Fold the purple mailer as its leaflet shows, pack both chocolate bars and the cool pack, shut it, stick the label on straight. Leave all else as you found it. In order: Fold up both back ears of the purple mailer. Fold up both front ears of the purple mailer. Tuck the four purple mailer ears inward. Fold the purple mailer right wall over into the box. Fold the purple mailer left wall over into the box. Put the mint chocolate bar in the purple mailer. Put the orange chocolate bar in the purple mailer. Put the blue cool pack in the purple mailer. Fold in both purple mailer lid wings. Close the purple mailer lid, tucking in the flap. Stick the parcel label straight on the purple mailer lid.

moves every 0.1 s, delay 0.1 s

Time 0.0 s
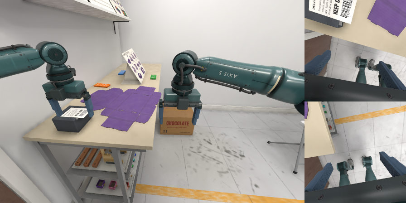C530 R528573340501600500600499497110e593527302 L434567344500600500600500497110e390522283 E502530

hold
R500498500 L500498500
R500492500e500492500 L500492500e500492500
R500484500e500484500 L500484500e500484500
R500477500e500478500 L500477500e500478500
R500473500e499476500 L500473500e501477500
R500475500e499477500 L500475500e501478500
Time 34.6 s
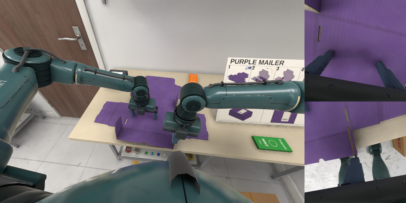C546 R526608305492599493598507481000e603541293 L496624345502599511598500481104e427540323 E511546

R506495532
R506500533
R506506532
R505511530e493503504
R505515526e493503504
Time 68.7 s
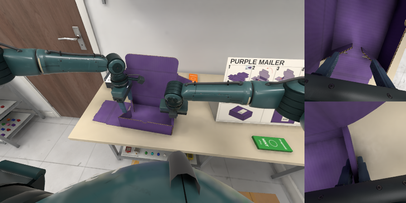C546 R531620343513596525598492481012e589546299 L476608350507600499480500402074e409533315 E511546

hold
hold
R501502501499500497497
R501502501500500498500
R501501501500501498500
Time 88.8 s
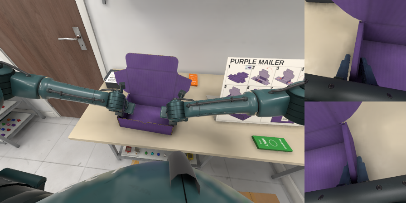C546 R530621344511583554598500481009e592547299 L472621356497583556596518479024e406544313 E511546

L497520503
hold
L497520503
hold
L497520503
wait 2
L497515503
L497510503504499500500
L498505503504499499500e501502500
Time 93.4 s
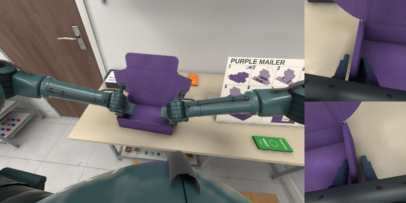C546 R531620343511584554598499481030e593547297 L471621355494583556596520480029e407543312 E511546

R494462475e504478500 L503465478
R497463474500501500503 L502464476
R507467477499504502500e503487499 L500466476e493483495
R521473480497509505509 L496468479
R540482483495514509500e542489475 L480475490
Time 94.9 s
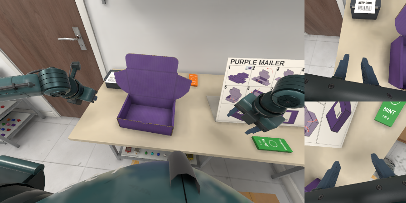C546 R588599318506597525553518417073e636537250 L438593349495581558596520480029e378536277 E511546

R561511487492524505507
R562512487491524505500
R561512488491524505508
R561511488492524505500
R557510488492523504500
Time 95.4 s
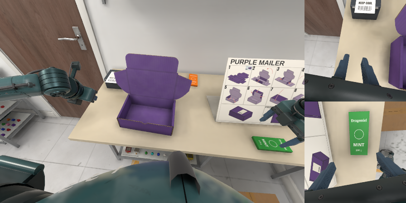C546 R624605311503600506507505400096e639539236 L438593349495581558596520481029e378536277 E511546

R537506492495515502500
R513503498
hold
hold
hold
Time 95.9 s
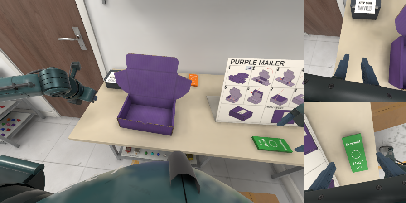C546 R636608308500600499489499401096e640540235 L438593349495581558596520481029e378536277 E511546

R500500500
hold
R500499499 L500500499
hold
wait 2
R498514502
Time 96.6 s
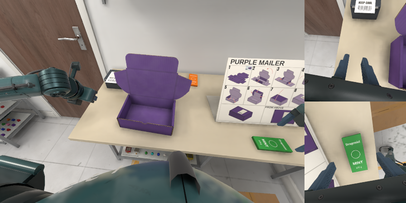C546 R636607308501600500489500401096e639540234 L438593349495581558596520481029e378536277 E511546

R496527502500499500500
R495532502e499503509 Le500500499
R497528501
R499525501
R500523500
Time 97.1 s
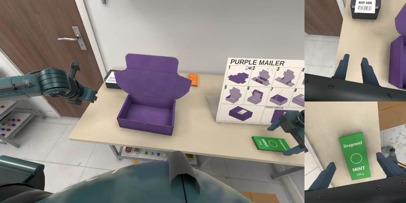C546 R634620309500600499490499400096e639541238 L438593349495581558596520481029e378536277 E511546

R500514500
R500505500
hold
R500500500500500500460
R500500500500500500460
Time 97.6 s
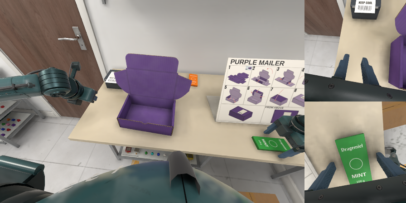C546 R634625309501600500490500400096e639543239 L438593349495581558596520481029e378536277 E511546

R500500500500500500462
hold
hold
hold
hold
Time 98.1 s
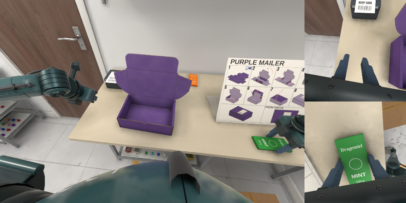C546 R634625309501600500490500400058e639543239 L438593349495581558596520481029e378536277 E511546

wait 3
R500483500
R497467501
R486463504
R472473507
R456481511
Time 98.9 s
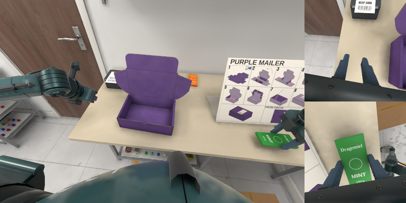C546 R632615309501600500490500400058e639541237 L438593349495581558596520481029e378536277 E511546

R445487513500501501500e496496524 L500500500
R439490514e494495530
R438491514500501501500
R439491514499501500500
R439490514
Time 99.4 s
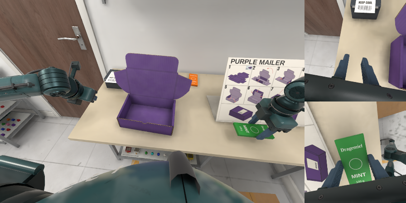C546 R605607316500600500489500401058e637538249 L438593349495581558596520481029e378536277 E511546

R440491514500501501500e483497541
R440491514500502501500e479495540
R439490514e474496543
R438490514500501500500e470497543
R439490514e466497541
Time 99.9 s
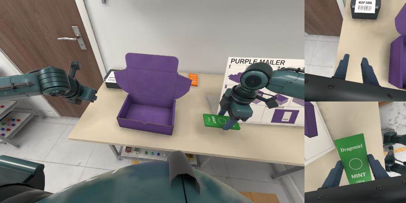C546 R574602323500600499487499401058e626537271 L438593349495581558596520481029e378536277 E511546

R440490514500501500500e461496540
R440490514e460496536
R440490514500501501500e455496534
R439491514501501501500e452496531
R440493514501501501500e450497527
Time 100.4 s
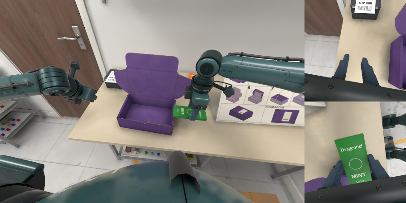C546 R542597330501600499485499401058e605535291 L438592349495581558596520481029e378536277 E511546

R441498516501501500500
R442504518500501500500
R443511520500501501500
R447514519
R467511513501501500500
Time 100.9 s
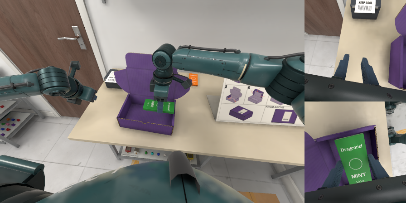C546 R512597339500600499483499402058e577536303 L438592349495581558596520481029e378536277 E511546

R489504505
hold
hold
hold
hold
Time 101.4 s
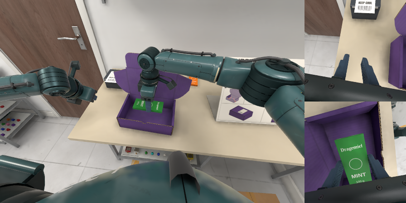C546 R503600342500600500482500402058e567539304 L438592349495581558596520481029e378536277 E511546

R500513502
R500526503e496510500
R500534502
R501534501
R501532500
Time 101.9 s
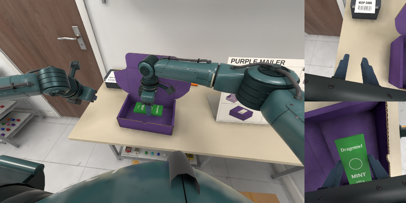C546 R503609343501600499482499402058e566543304 L438593349495581558596520481029e378536277 E511546

R500528500
R500523500
R500517500
R500509500
hold
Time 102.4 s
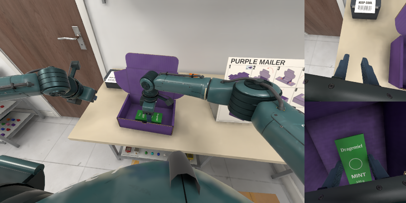C546 R503623343501600499482500402058e564551303 L438593349495581558596520481029e378536277 E511546

hold
R500500500500500500514
R500496500
R500481500
R500464500e507479502
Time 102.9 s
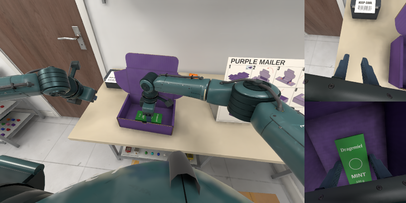C546 R503623343501600500482500402069e564551303 L438593349495581558596520481029e378536277 E511546

R500455500e507474502
R502455499499499500500e507475501
R513461494499493500500e519478499
R526467487500486500500
R540473481500480500503
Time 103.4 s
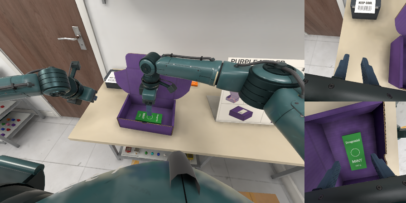C546 R505603342500600500486500401072e569540304 L438593349495581558596520481029e378536277 E511546

R547477477500475499504
R552479475500473499500
R553479475500472499500e553487478
R553479475500472499500e550486474
R552480474500472499503e548489470
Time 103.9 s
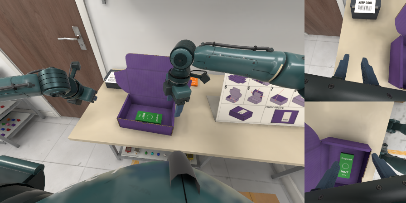C546 R529590331501600501529501404076e596532297 L438593349495581558596520481029e378536277 E511546

R552480474500472499500e546491466
R553479474500472499500
R553479474500472499500
R553479475500472499503
R553480475500473499500
